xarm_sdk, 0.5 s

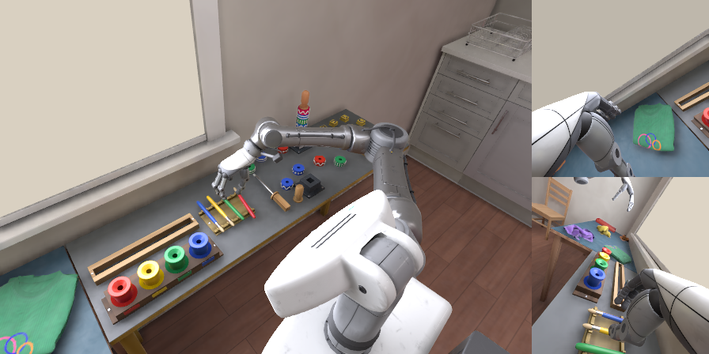R 588 -234 137, -1 17 -98, 33 93 16, 35, tips 14 25 134, 25 76 136, 7 76 135, -11 43 71. L 548 422 338, 0 0 -100, -100 0 0, 104, tips 9 10 133, 25 -112 135, 7 -113 135, -11 -113 131. Base. Camera 21 223 895, 49 -53 -69, -71 -70 3
right.set_servo_cartesian([588.5, -233.5, 136.9, 170.8, -3.9, 160.8])
right.set_gripper_position(289)
right.move_thumb(14.3, 25.0, 134.4)
right.move_index(25.5, 76.4, 135.6)
right.move_middle(7.2, 76.4, 135.1)
right.move_ring(-10.6, 43.3, 71.2)
left.set_servo_cartesian([547.8, 421.9, 338.4, 179.9, -0.1, -90.0])
left.set_gripper_position(850)
left.move_thumb(8.8, 9.9, 133.1)
left.move_index(24.9, -112.5, 134.8)
left.move_middle(6.5, -112.6, 135.3)
left.move_ring(-11.4, -113.2, 131.3)
base.move(0.0, 0.0, 0.0)

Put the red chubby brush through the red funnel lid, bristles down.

right.set_servo_cartesian([589.4, -298.7, 70.5, 171.7, 8.4, 162.3])
right.move_thumb(14.6, 25.8, 134.4)
right.move_index(25.5, 76.5, 135.6)
right.move_middle(7.1, 76.5, 135.1)
right.move_ring(-10.7, 43.3, 70.9)
left.set_servo_cartesian([547.6, 421.7, 338.5, 179.9, -0.1, -90.0])
base.move(0.0, 0.1, 0.0)
